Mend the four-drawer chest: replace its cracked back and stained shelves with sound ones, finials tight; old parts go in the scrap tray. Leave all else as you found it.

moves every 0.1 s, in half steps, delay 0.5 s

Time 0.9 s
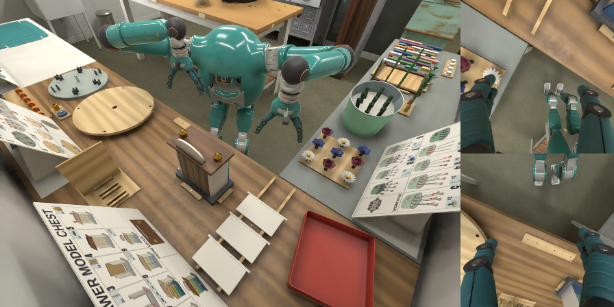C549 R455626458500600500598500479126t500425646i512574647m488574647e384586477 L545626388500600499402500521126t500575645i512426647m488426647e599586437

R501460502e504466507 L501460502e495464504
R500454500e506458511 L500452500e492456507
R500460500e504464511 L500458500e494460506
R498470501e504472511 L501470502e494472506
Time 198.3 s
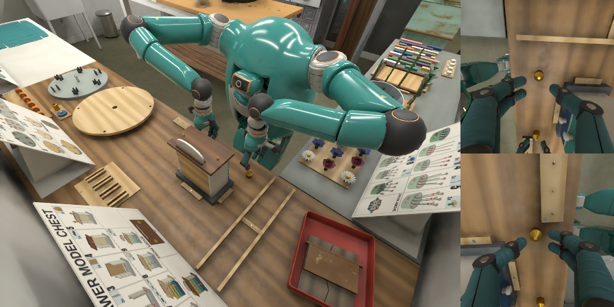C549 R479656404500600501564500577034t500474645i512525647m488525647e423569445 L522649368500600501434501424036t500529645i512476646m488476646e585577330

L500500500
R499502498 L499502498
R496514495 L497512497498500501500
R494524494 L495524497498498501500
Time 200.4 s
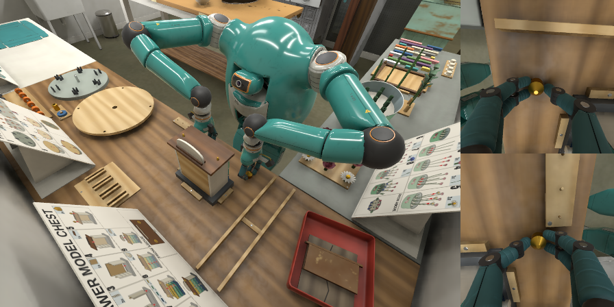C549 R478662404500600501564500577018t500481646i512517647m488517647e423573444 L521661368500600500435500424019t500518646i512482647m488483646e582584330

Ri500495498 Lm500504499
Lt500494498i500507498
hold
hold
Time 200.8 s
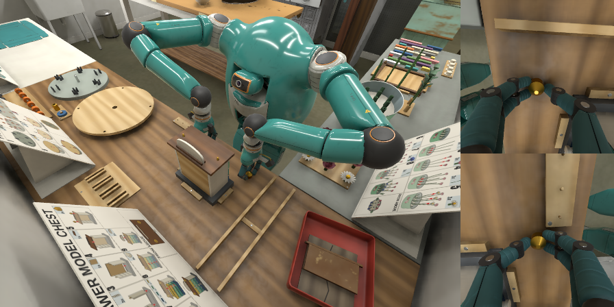C549 R478662403500600501564500577017t500483645i512516647m488517646e423573444 L521662368500600500435500424018t500518645i512483647m488483646e582584330

R500490500500492500500 L500486500500492500500
R500476500500480500500 L500466500500484500500
R500458500500464500500 L500442500500472500500
R502442499500450500500e500458513 L500422500500460500500
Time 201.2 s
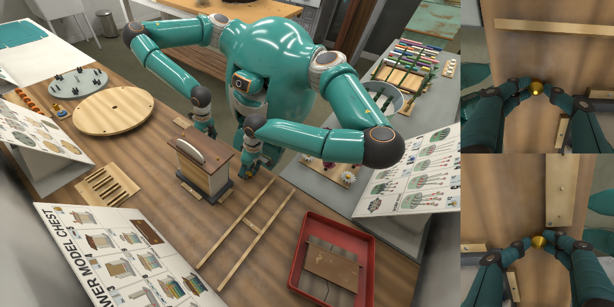C549 R478662403500600501564500577017t500483645i512516646m488517647e423573444 L521662368500600500435500424017t500517645i512483647m488483646e582584330

R502424499500434500500e501448516 L500406500500450500500
R500412500500422500500e500448521 L499396498500446500500
R499406498500416500500e500452525 L495392497500444500500m500505499
R499404496500414500500t500507497i500494498m500495498e503456522 L489392493500444500500t500493497m500505498
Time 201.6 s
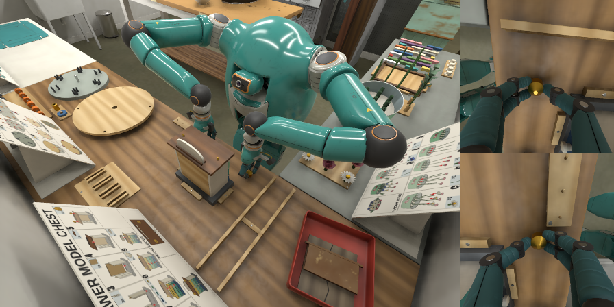C549 R478659404500600501556499583017t500483645i512516646m488517647e423570445 L521657368500600500442500419017t500517645i512483647m488483646e584580330

R497404490500414500500t500508497i500493498m500494498e504460520 L486392490502444499500t500492497i500508498m500506498
R496406487502414499500 L483396487502444499500
R495402483500412500500 L472398479500438500500t500493498i500507498m500505499
R494406481501412502500m500494498 L462412472500434500500t500494498i500506498m500504499
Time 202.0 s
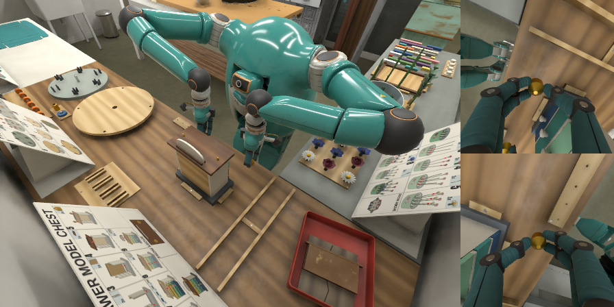C549 R478639403500600500500500600017t500483645i512516646m488517647e423559449 L520633368499600499481499402017t500517645i512483647m488483646e586568331

R490418476501412502500 L441442460502430499500e456472508
R487430466500412500500 L423472449502428499500e439480507
R481456454500414500500 L423492449500436500500
R475480441500414500500 L434500456498448501500t500493497i500507498m500505498
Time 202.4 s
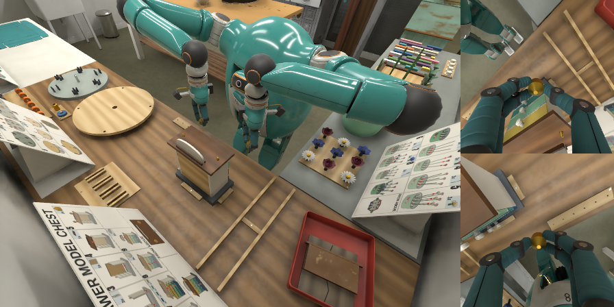C549 R478621401500600500447500585017t500483645i512516646m488517646e424552453 L517613365499600500518500402017t500517645i512483647m488484646e585557334

R472494433500414500500 L454502467498464501500t500492497
R472500433499416503500e516520464 L470500478498476501500t500491497i500508498m500506498
R475502443499426503500e516514470 L486500490t500493498i500507498m500505498
R478502452498438501500 Lt500494498i500506498m500504499
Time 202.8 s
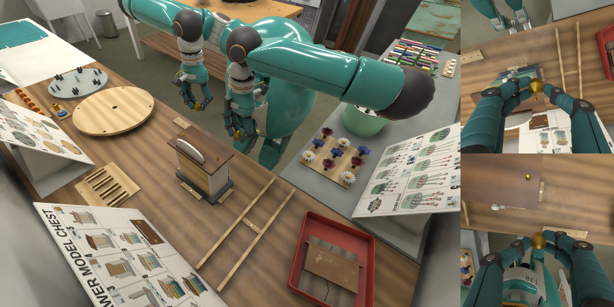C549 R475604395500600500406500535017t500483645i512516646m488517646e426551450 L504602356500600501565500424017t500517645i512483647m488484646e574553336

R485500465500456500500
R491500478500472500500
R494500489498486501500
hold
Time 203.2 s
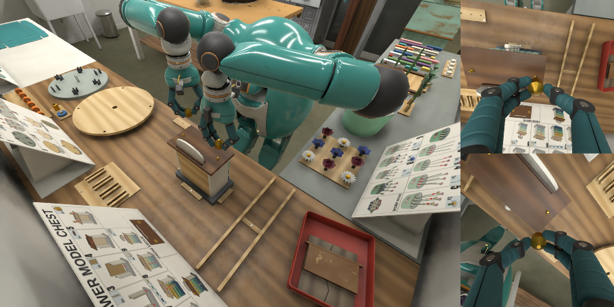C549 R469603381500600501403500474017t500483645i512516646m488517646e429555442 L494602350500600500581500442017t500517645i512483647m488484646e567553336

hold
hold
R500514500 L500514500
R501528502 L500528500
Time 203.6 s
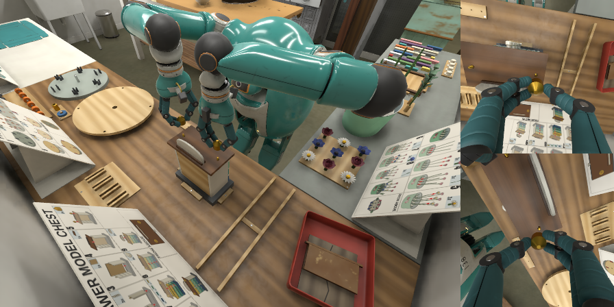C549 R466603374501600501415501448017t500483645i512516646m488517646e431557439 L494602350500600500581500442017t500517645i512483647m488484646e567553336

R501540502 L500542500500498500500
R501542504501500502500 L498544501
R501536502 L500536500
R503522501 L500524500
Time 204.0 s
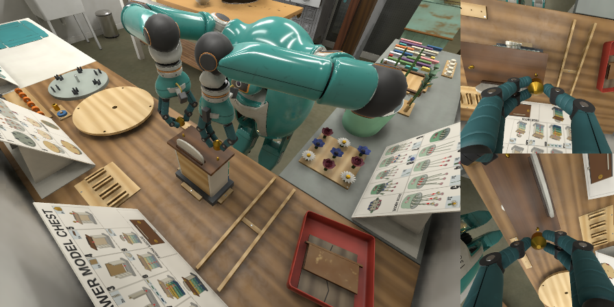C549 R466603374500600500415500447017t500483645i512516646m488517646e431558439 L494602350500600500581500442017t500517645i512483647m488484646e567553336

R501514502 L500516500
R500510500 L500512500
R498506501
R500504500
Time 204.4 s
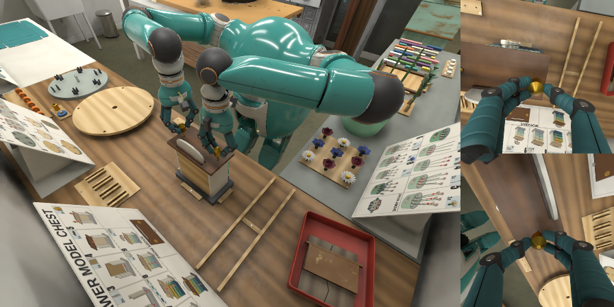C549 R466612375499600500415500447017t500483645i512516646m488517646e429562439 L494612350500600500582500442017t500517645i512483647m488484646e567557335

hold
hold
R500502500t500505498i500495498m500495498 L500502500
R500506500500508500500 L502506499500508500500
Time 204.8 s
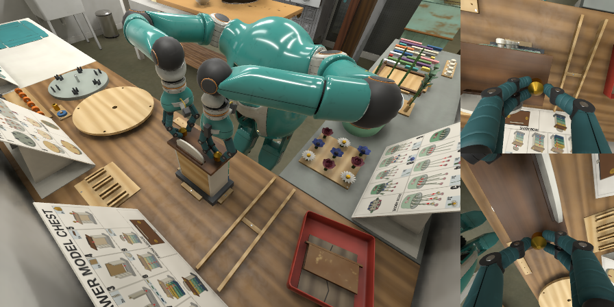C549 R466615375499600500415500447017t500483645i512516646m488517646e429563439 L494614350500600500582500442017t500517645i512483647m488484646e567558334

R500506500499550498500 L502506499500550500500
R502504499499594498500 L499504498500594500500
R500504500500616500500t500506498i500494498e505482503 L497504499500618500500t500493498m500505498
R499502498500622500500t500507498i500493498m500494498 L498504501499622498500i500507498m500506498
R499500498499624498500 L500504500499624498500t500492498
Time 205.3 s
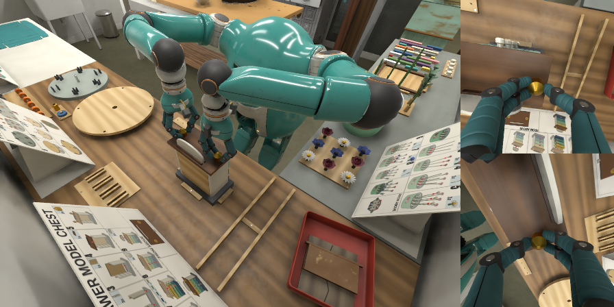C549 R466615375499600500415500448017t500483645i512516646m488517646e429563439 L494615350500600500581500442017t500517645i512483647m488484646e568559334

R499500498499622498500m500494498 L500504500499622498500t500492497
R499500498500622500500 L498502501500622500500
R500500500500622500500i500495499e505476503 L498504501500622500500e497510497
R498500501499622498500 L500504500500622500500
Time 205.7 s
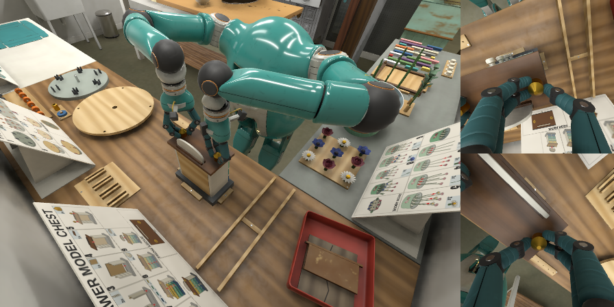C549 R466616374499600500403499524016t500483645i512515646m488516646e430560439 L494615350499600500516500401016t500517645i512483647m488484646e567562334

R498500501499620498500 L501502502498622501500
R497498499500622500500 L499502503498624501500
R497500499500620500500 L501504502499622498500
R498500501499622498500e509476503 L501502502499622498500
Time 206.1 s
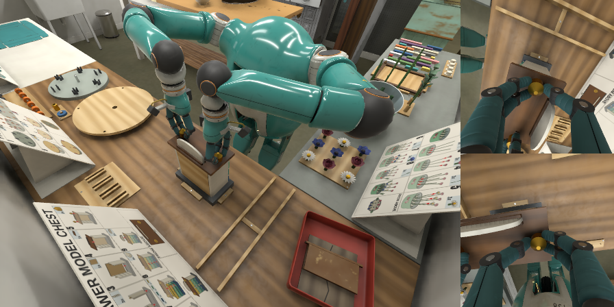C549 R466616374499600500449500586015t500483645i512515646m488516646e431557440 L493615350499600500441500419016t500517645i512483647m488484646e566564333

R498498501499622498500 L500502500500622500500
R499498503500620500500 L500502500500622500500
R501500502500620500500 L502504499498622501500
R501498502499620498500 L503504501498620501500e502506499
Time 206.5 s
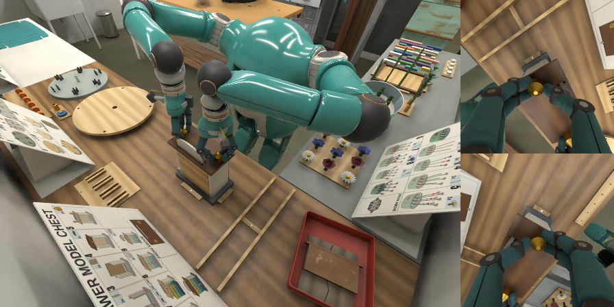C549 R466616374499600500534500594015t500483645i512515646m488516646e432553440 L493615350499600500400499495016t500517645i512483647m488484646e566567332

R501498502499622498500 L503502501500620500500
R500500500500622500500 L502502499500622500500
R500500500500614500500t500506498i500496499m500496499 L501502497500614500500t500494498i500506498m500504498
R500494500500572500500t500502500i500499500m500499500 L500500500500572500500t500498499i500502499m500501499
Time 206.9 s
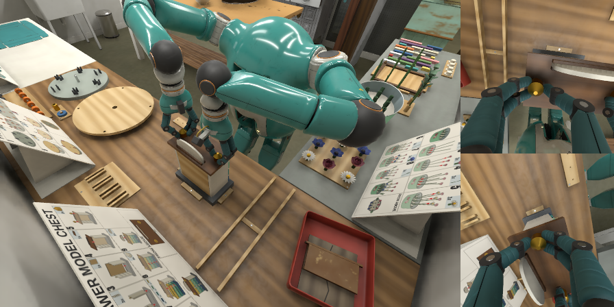C549 R466616375499600500598501521015t500483645i512515646m488516646e434548441 L494615351500600500443500582016t500517645i512483647m488484646e565570332

R501492502500526500500t500499500i500501500m500501500 L500498500500526500500t500501500i500499500m500499500
R500492500t500498500i500502500m500502500 Lt500502500i500498500m500498500
R500494500498492501500t500497499i500503499m500502499 L500496500500492500500t500503500i500497500m500497500
R500490500500450500500e497500503 L500490500500450500500
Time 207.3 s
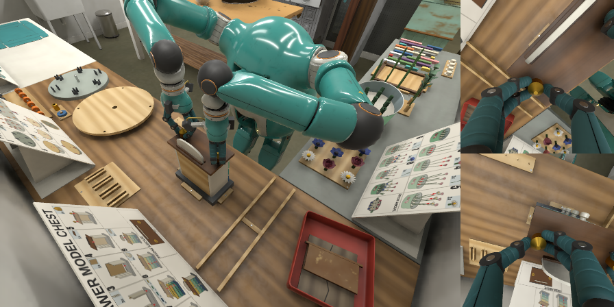C549 R466616375499600501578501438016t500483645i512515646m488516646e436543442 L494615351499600500527500596016t500517645i512483647m488484646e565572332

R499484498500406500500t500499500i500501500 L498482501500406500500
R499480498500384500500i500502500 L497478499500384500500i500499500e497474505
R499478498501380502500m500501501 L496476499500380500500m500499501e500470506
R499478498501378502500t500499500i500502500 L498478501502378499500e500474506
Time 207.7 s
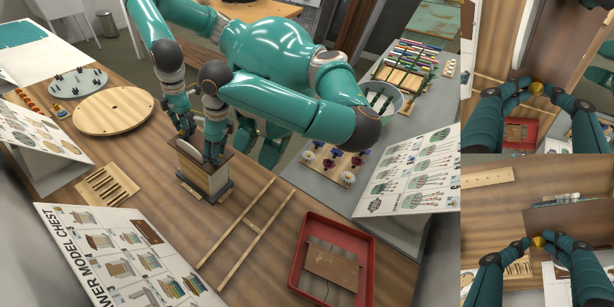C549 R466615375499600500571501430020t500481646i512517647m488518646e437542442 L494615351499600500537500593020t500519645i512481647m488483646e565572332

R499484498503378501500 L500482500502378499500t500501500e499478504
R501488497501378502500 L499488498500378500500
R502498499500378500500 L499498498500378500500
R502500499500380500500 L499498498500380500500
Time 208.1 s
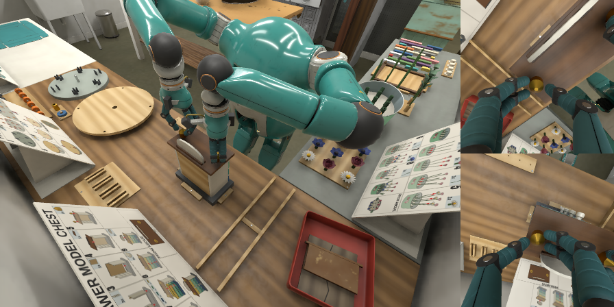C549 R466611375500600500600500490023t500479645i512519646m488519646e435544443 L494611351499600500471500596024t500521645i512479647m488481646e565567332

R502500499501378502500 L499498498500378500500
R502500499501380502500 L499500498500380500500
R502500499501378502500 L501500497500378500500e506480504
R502502499501378502500 L501500497500378500500
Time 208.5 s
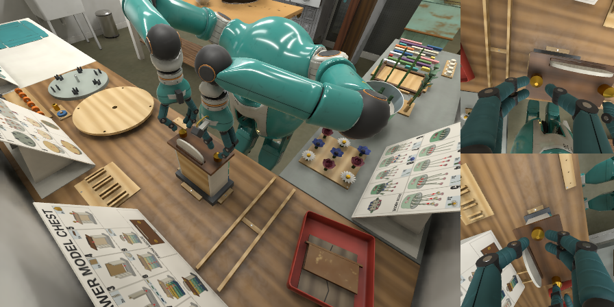C549 R466608374500600500561500579025t500478645i512520646m488520647e433549442 L493608350500600500403500526025t500522645i512479647m488480647e565564333

R503502501500378500500e497514497 L502502499501378502500
R501510502500380500500 L502510499501380502500
R501516502501380502500 L502516499502380499500
R501524504503378501500 L502522499502378499500
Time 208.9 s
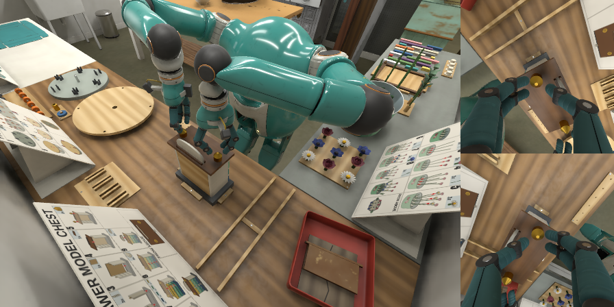C549 R466608374500600500488500599025t500478645i512520646m488520647e432554440 L493607350500600500413500450025t500522645i512479647m488480647e566560334

R501522502500380500500 L502522499500380500500
R501522502500378500500 L503522501500378500500
R499520503501388502500 L501520502500388500500e503488503
R498512501500430500500 L500512500500430500500
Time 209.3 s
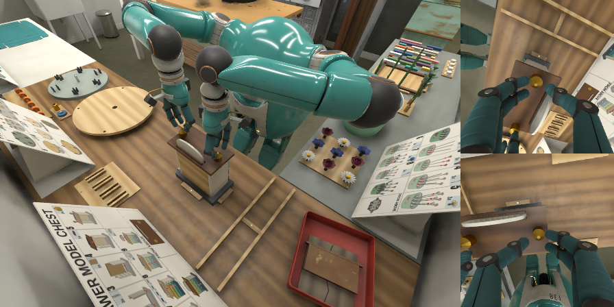C549 R466609374500600500415500552025t500478645i512520646m488520647e430558439 L494609350499600500485500401025t500522645i512479647m488480647e567558335

R500506500500472500500 L500504500500472500500
hold
hold
Rt500504500i500497500m500496500 Lt500496500i500505499m500505500
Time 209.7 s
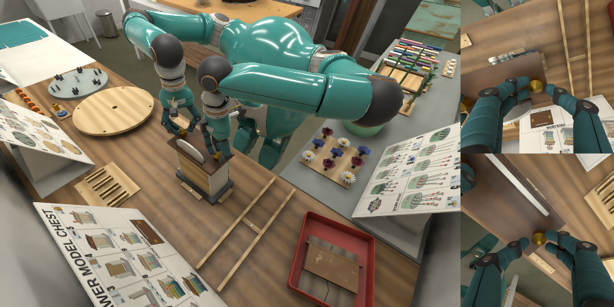C549 R467614375500600500406500466025t500478645i512520646m488520647e429564439 L494614350500600500568500426025t500522645i512479647m488480647e568556335

Rt500505500i500496500m500495500 Li500506499
Rm500495500 Lt500496500i500506500m500505500
Rt500505500i500501500m500495500 Lt500501500i500502500m500506500
Rt500502499i500499500m500498499 Lt500498499m500502499
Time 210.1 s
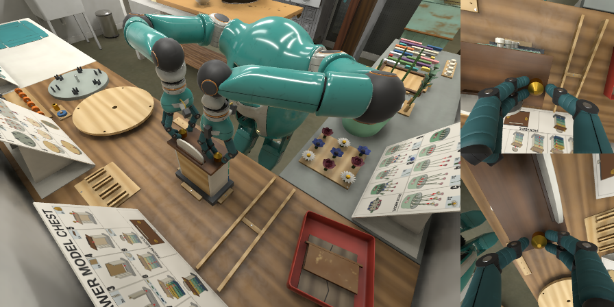C549 R466615375499600500416500447025t500478645i512520646m488520647e429565439 L494615350500600500582500443025t500522645i512479647m488480647e568556335

Rt500505498i500496499m500496498 Lt500494498i500504498m500504498
Ri500494499m500495498 Lt500492498
Lt500494499i500503499m500503499
R500498500500508500500t500505498 L500498500500508500500t500494498i500503499m500504499
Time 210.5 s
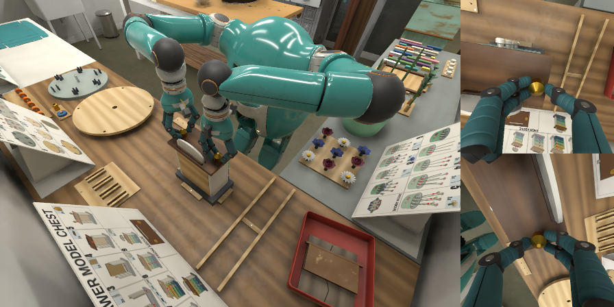C549 R466615375499600500415500447018t500483646i512519646m488517647e429565439 L494615350500600500582500443019t500520646i512483647m488484647e568556335

R500498500500550500500 L500498500500550500500t500495498
R500500500499596498500e503482503 L498500501500596500500
R499500498499618498500 L497500499500618500500i500504498
R501500497499620498500t500506498i500495498m500495498 L497500499500620500500t500495498m500505498
R501500497500620500500t500507497m500494498 L497500499500620500500t500494498i500505498
R499500498500622500500t500508497i500494498 L498500501500620500500t500493497i500506498m500506497
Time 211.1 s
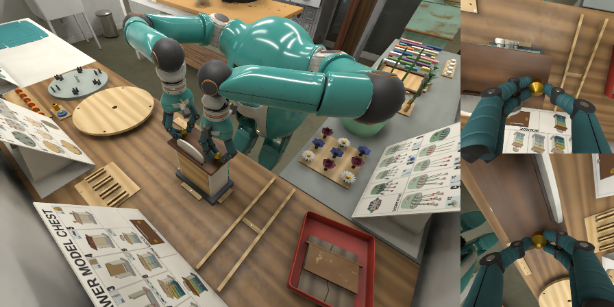C549 R466615375499600500412500452017t500483645i512518647m488516647e429564439 L494615350500600500578500437017t500518645i512483647m488484647e568557335

R499498498499622498500 L498500501500622500500
R497498499499620498500t500508497m500494498 L498500501498622501500m500506498e495510497
R497500499500622500500e506476504 L498500501498622501500
R498500501500622500500 L501498502500620500500
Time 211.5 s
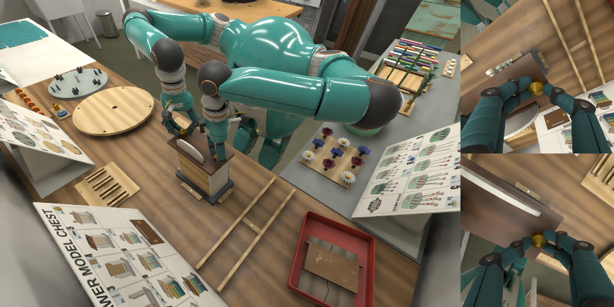C549 R466615374499600500411499545017t500483645i512517646m488516646e430561439 L494615350500600500493500400017t500518645i512483646m488484647e567560334

R498498501500620500500 L501500502500620500500
R496498501499620498500 L499500503500620500500
R496500501499620498500 L501500502498622501500
R499500503500622500500 L501500502498622501500
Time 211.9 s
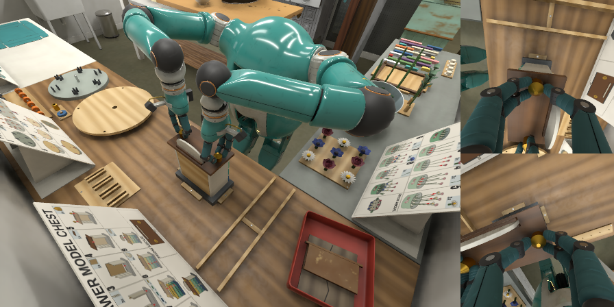C549 R466615374500600500480500598016t500483645i512517646m488516646e430557440 L493615350500600500417500444017t500517645i512484646m488484646e566563333

R501498502500622500500e510472505 L503500501500620500500e499506498
R501500502500622500500 L503500501500622500500
R499500503500620500500 L503500501500622500500
R501498502499622498500 L503500501500622500500
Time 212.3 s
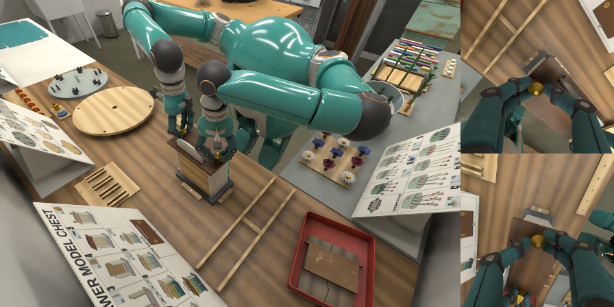C549 R466615374500600500564500577016t500483645i512517646m488515646e431553441 L493615351499600500404499529017t500518645i512484646m488484646e566567332

R501500502499622498500 L502500499500622500500
R501500504500614500500t500506498i500495499m500496499 L502500499498614501500t500494499i500504499m500505499
R503498501500570500500t500502500i500498500m500499500 L500500500500570500500t500498500i500501500m500502500
R503500501500526500500t500499500i500501500m500501500 L500500500500528500500t500501500i500499500m500499500
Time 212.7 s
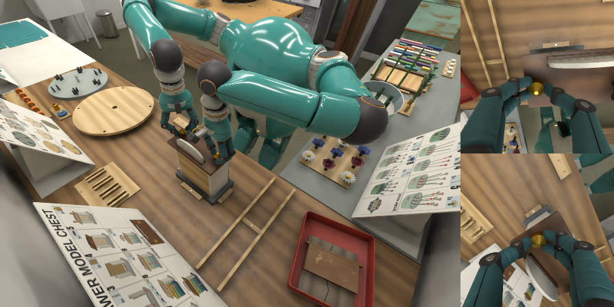C549 R465615374499600501600501510016t500483645i512517646m488515646e433548441 L494615351499600500453499588017t500518645i512484646m488484646e566569332

R500500500t500498500i500502500m500502500 L500500500t500502500i500498500m500498500
R500500500500500500500t500498500i500503500m500503500
R500500500
Ri500501500
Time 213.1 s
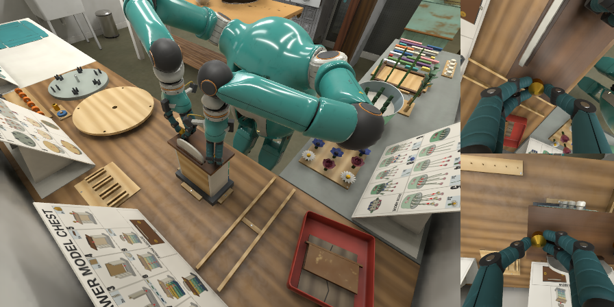C549 R465615375500600500574501433017t500483645i512517646m488516647e435544442 L494615351499600500533500594017t500518645i512484646m488484647e565571332

hold
hold
hold
R500498500500492500500 L500498500500490500500
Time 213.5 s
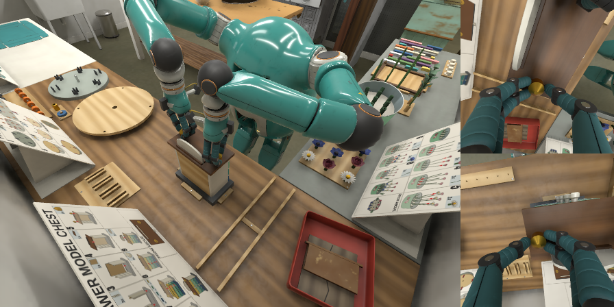C549 R466615375500600500571501429022t500480646i512520647m488519647e435544442 L494615351499600500538500592021t500520645i512482646m488482647e565571332

R500490500500450500500 L498490501500450500500e499484503
R499482498500406500500 L498482501500406500500e499476504
R497480499501384502500m500501500 L498478501500384500500e500474506
R499480498501380502500t500499500 L498478501500380500500i500499500m500498500e500476506
R501480497500380500500 L498480501502380499500t500501500e499476504
R501482497500378500500t500499500 L499482498502378499500i500498500
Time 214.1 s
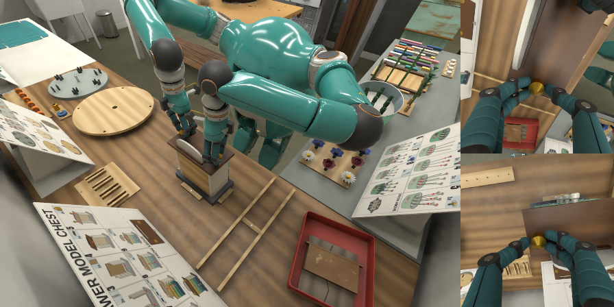C549 R466615375500600500575500434023t500480646i512520647m488519647e435545442 L494614351499600500532500595021t500520645i512482646m488482647e565570332

R499488498501380502500t500499500 L499488496500378500500m500499500
R501492497501378502500e497512497 L499492498498378501500t500501500
R502500499501380502500e496516495 L499500498500380500500
R502500499500378500500 L499500498500378500500
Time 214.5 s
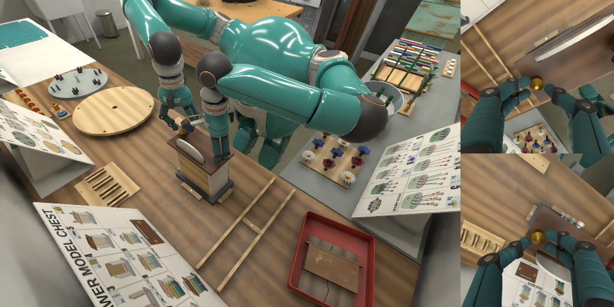C549 R466610374500600500599500513023t500480646i512520647m488520647e433548442 L494610351500600500450500587022t500520645i512481646m488481647e565565333

R503500501500380500500 L499500498500380500500
R502502499501380502500 L502500499500380500500
R503500501501380502500 L502500499501380502500e508482504
R503502501500378500500 L502500499501380502500
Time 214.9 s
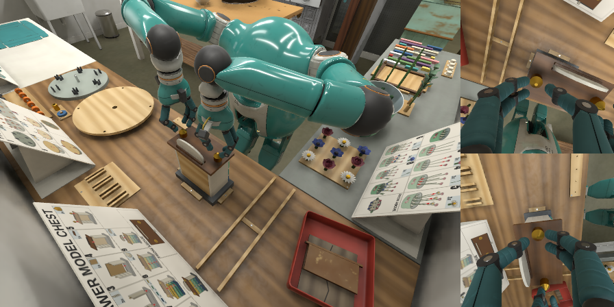C549 R466608374500600500552500586024t500479646i512520647m488520647e432552441 L493608350500600500401500514024t500521645i512480646m488480647e566561334

R501510502500378500500e495516497 L502508499502380499500
R501518502501378502500 L502516499502378499500
R501520502501380502500 L502522499500378500500
R501522502500380500500 L502522499500380500500
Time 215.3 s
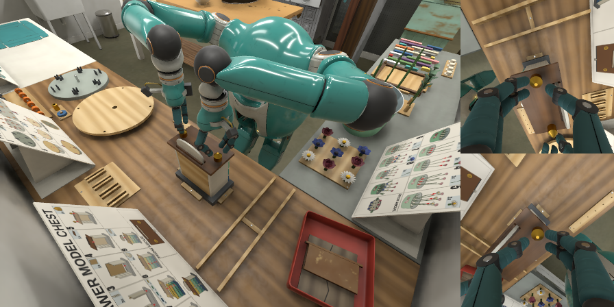C549 R466608374499600500455500589025t500479646i512520647m488520647e431556439 L493608350500600500435499424025t500521645i512480646m488480647e567558334

R501522502500378500500 L500522500500380500500e501490504
R499520503500388500500 L501520502500386500500e506486504
R500512500500428500500 L501512502501428502500
R500506500 L502506499500472500500
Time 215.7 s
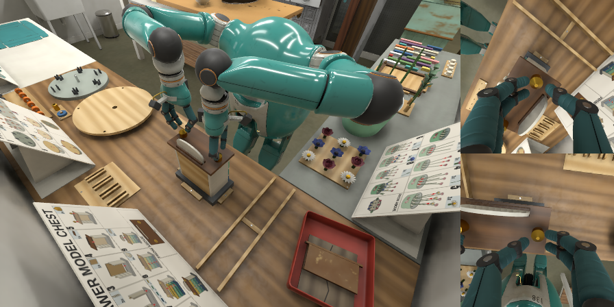C549 R466610374499600500405499531025t500479646i512520647m488520647e430561439 L494610350500600500508500400025t500521645i512480646m488480647e568556335

L502500499500496500500
R498500501500500500500
hold
R500500500
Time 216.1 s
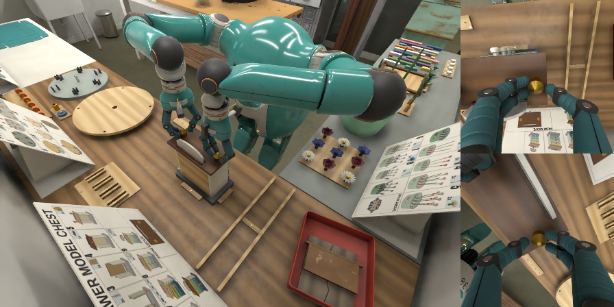C549 R466615375500600500414500449025t500478646i512520647m488520647e428566439 L494615350500600500581500441025t500521645i512480646m488480647e568554336

Rt500504500i500496500m500495500 Lt500496500i500504500m500505500
Rt500505500i500495500m500494500 Lt500495500i500505500m500506500
Rt500505500i500495500m500494500
Ri500500499m500494500 Lt500501500i500505500m500501499
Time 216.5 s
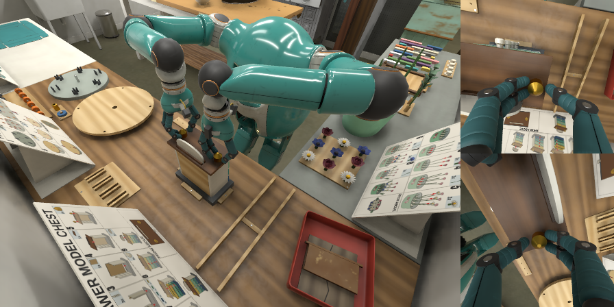C549 R466615375500600500415500447025t500478646i512520647m488520647e428566439 L494615350500600500582500442025t500521645i512480646m488480647e568554336

Rt500503499i500497499m500497499 Lt500497499i500502500m500503499
Rt500506498i500494498m500496498 Lt500493498i500504499m500506498
Rt500508497i500492498m500495497 Li500503498m500505498
Rt500506497i500494498 Lt500493497i500504498m500506498
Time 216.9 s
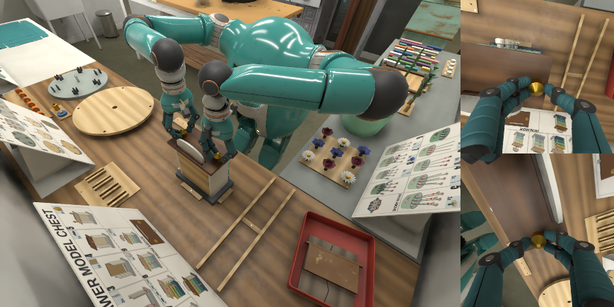C549 R466615375500600500415500447018t500482646i512518647m488516647e428566439 L494615350499600500582500442019t500519646i512483647m488483647e568554336

hold
Lt500493498
R500498500500508500500t500506498 L500500500500508500500
R500498500500550500500 L498500501500550500500
R502498499500594500500t500507498 L497500499500594500500
R501498497500616500500 L497500499500614500500
R501500497500620500500i500494498 L497500499500620500500
R499500498500622500500t500508497i500493498m500494498e503480503 L498500501500622500500t500492497i500506498m500507498
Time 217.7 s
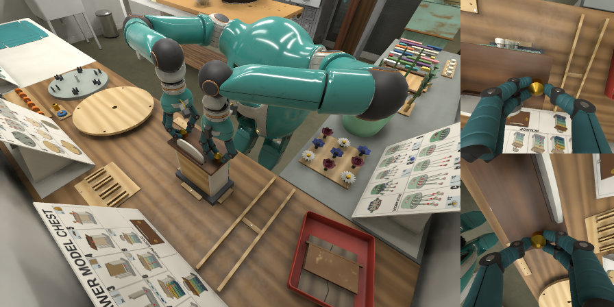C549 R466615375500600500415500447017t500482645i512517647m488515646e428566439 L494615350500600500581500442017t500518645i512484646m488484647e568554336

R497498499499622498500t500509497 L498500501498622501500i500507498e497510497
R497498499499622498500 L498500501498622501500t500491497m500508498
R497500499500622500500 L498500501498622501500
R497500499500622500500 L498500501500620500500
